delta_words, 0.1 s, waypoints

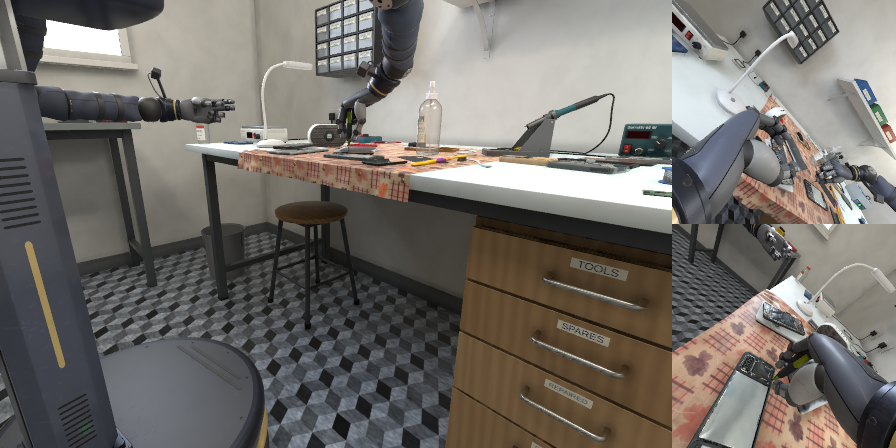R 38 39 974, -14 98 12, -70 -18 69, 16, tips 15 31 123, 24 63 124, 5 62 124, -10 42 57, -22 41 52. L -338 -49 1104, 95 0 -33, -33 0 -95, 35, tips 15 -22 124, 24 -72 125, 6 -72 125, -10 -40 66, -22 -39 59. Base. Camera 856, 0 29 96, 100 0 0

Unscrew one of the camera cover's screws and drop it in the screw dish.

R down 11 near 2 tipnear 1 open 6t500496501i500503501m501503501r500498506l500499504 L right 1 down 1 away 1 tipaway 0 close 1t500499500i500500500m500500500r500500500l500500499 B500500501
